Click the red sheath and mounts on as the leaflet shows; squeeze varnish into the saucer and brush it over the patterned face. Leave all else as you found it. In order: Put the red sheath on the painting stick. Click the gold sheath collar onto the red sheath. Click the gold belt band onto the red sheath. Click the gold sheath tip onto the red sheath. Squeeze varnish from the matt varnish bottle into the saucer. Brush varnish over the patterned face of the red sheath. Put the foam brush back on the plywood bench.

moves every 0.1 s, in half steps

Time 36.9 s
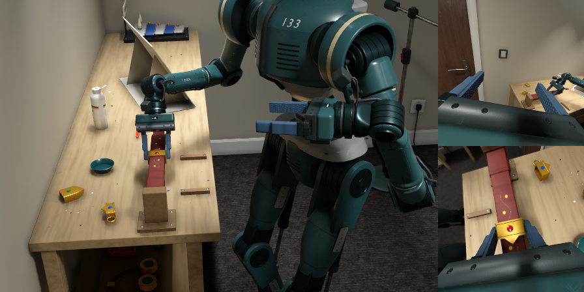C528 R452703607504582443400501494054e504667692 L520614492404507528529512595110e603669511

R506498408e470532438
R506498410e472530436
R505500416e476526437
R504500435e482520448
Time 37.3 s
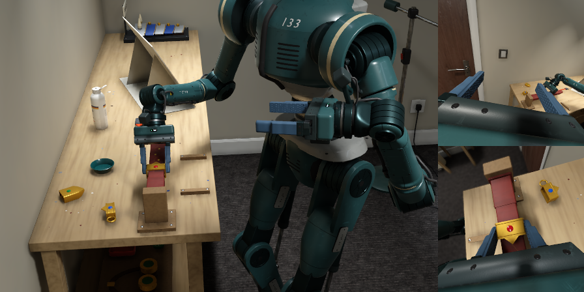C528 R453703588504582443400501494054e498674678 L520614492404507528529512595110e603669511

R503498455
R503498477
R501500492
hold
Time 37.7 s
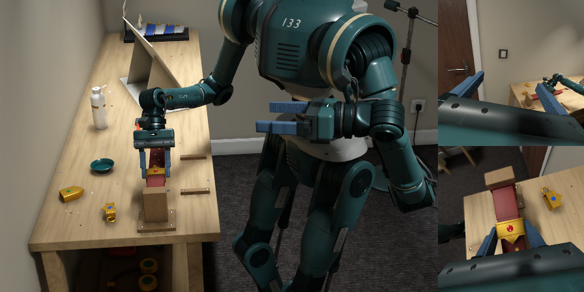C528 R454703584504582442400501494054e496675673 L520614492404507528529512595110e603669511

hold
hold
R500500500500500502500
R502502498500498502500
R503502491
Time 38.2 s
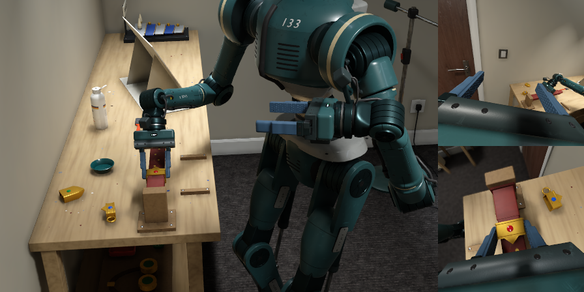C528 R454703583504582443400500493054e496675673 L520614492404507528529512595110e603669511

R502500484
R502500484
R502500486
hold
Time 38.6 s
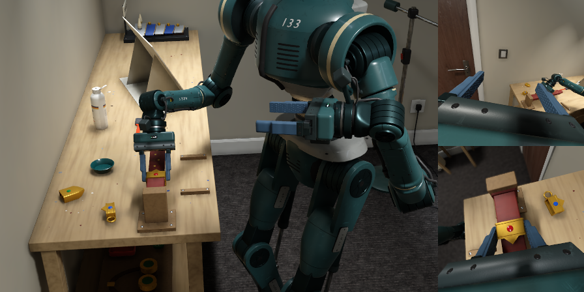C528 R454703580504582443400500493054e495676670 L520614492404507528529512595110e603669511

hold
R500500500
hold
R499500496
R501500480
R502500461
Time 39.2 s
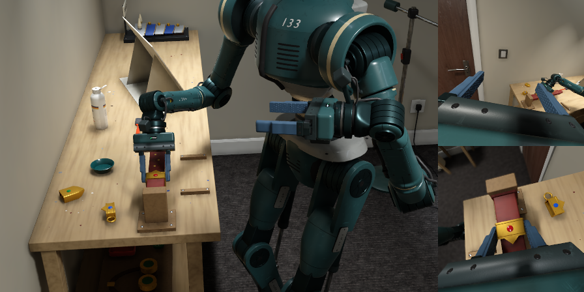C528 R454703578504582443400500493054e495676668 L520613492404507528529512595110e603669511

R502500447
R504500445
R503500453e497506456
R503498465
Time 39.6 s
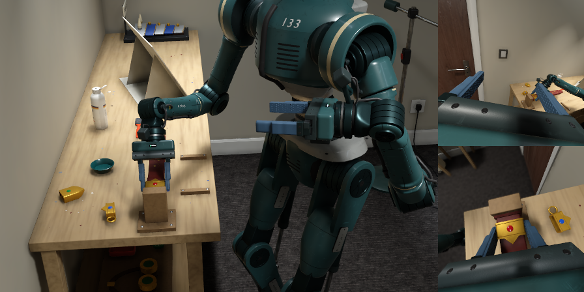C528 R455703568504582443400500493054e493678659 L520614492404507528529512595110e603669511

R502498471
R502498471
R502498471
hold
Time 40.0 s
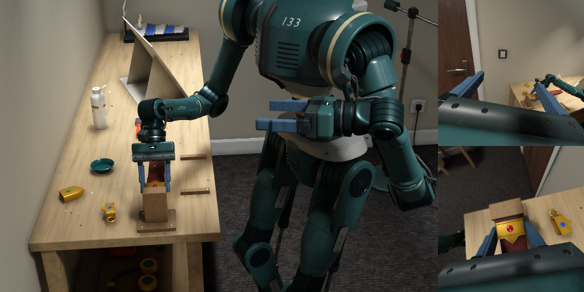C528 R455703565504583444400500493054e492678656 L520613493404507528529513595110e602669511

hold
R500500484
R499500492
R498500500
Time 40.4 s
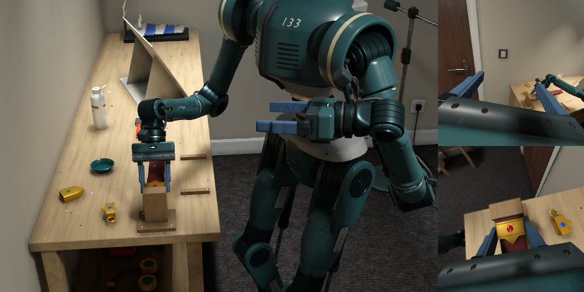C528 R455703565504582443400500493054e492678657 L520614492404507528529512595110e603669511

R499500508
R499500508
hold
hold
R499500508502500500520
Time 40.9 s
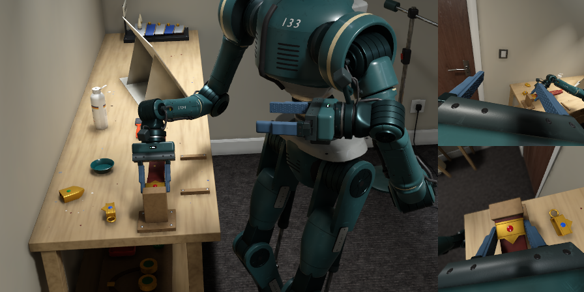C528 R455703565504581442400500493054e493678658 L520614491404507528529512595110e603669511

hold
R499498506
hold
hold
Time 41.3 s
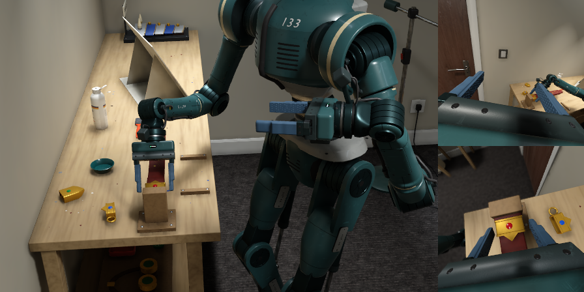C528 R455703567504582443400500494074e493678659 L520614492404507528529512595110e603669511

hold
R501490504
R499470508
R496450511500494500505
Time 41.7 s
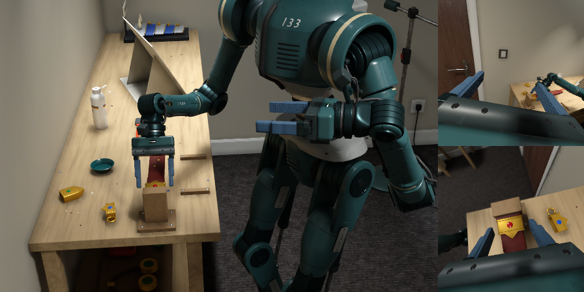C528 R455698568504582443400500493074e492677659 L520614492404507528529512595110e603669511

R494434511502486502500e464488491
R491436509506476501504
R489450506508468501500
R486466500508464501504
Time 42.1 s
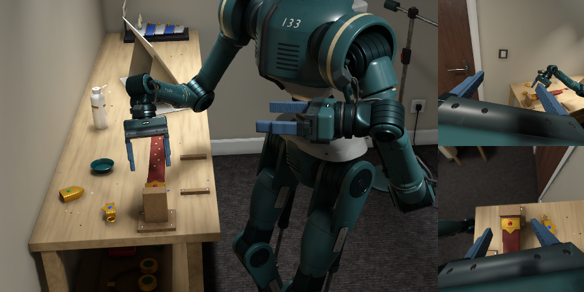C528 R452686569514584448404499473086e481673656 L520614492404507528529512595110e603669511

R482474499506464501500
R477482497507464503503
R473490496507464503500e448462478
R469496495507464503504e449458482
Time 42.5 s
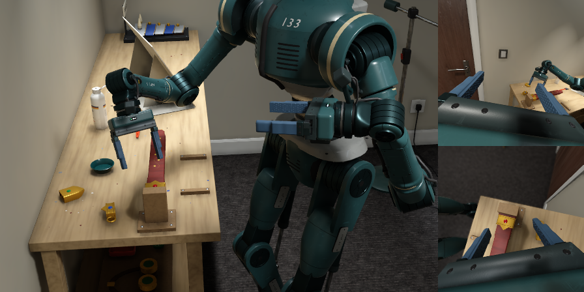C528 R447682569526587458415500447093e470666651 L520613492404507528529512595110e603669511

R469504495507464505500e452460479
R471510494507464505503e460464478
R471514494507464505500
R471516494505466505504
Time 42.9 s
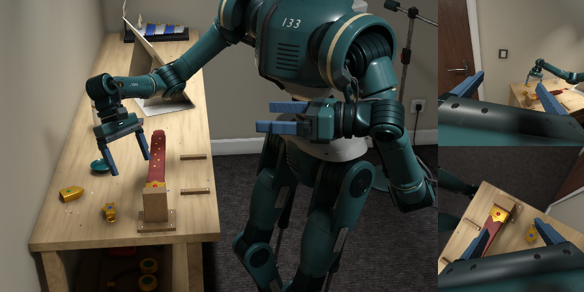C528 R440685567532590471433500426100e460658646 L520614492404507528529512595110e603669511

R472520492503464508500
R473522494503464508500
R473522496505464507500
R475524496505464507500
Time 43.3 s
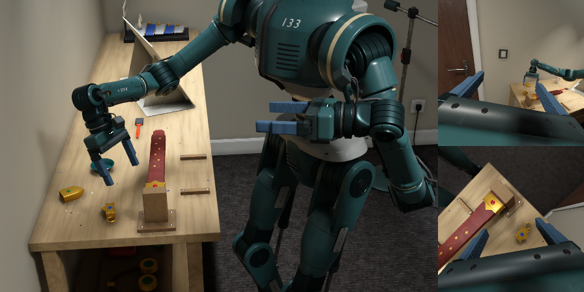C528 R435690566534593483456500410100e456652639 L520614492404507528529512595110e603669511

R475524494503464508500
R477526493501464508503
R477526495501464508500
R477528495501464508500
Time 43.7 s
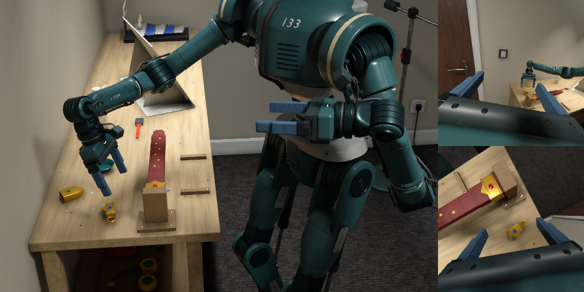C528 R429695565532594494483500401103e454647631 L520614492404507528529512595110e603669511

R477528495502464510500
R479530495502464510500
R481530495499464508500
R483530496499468506500
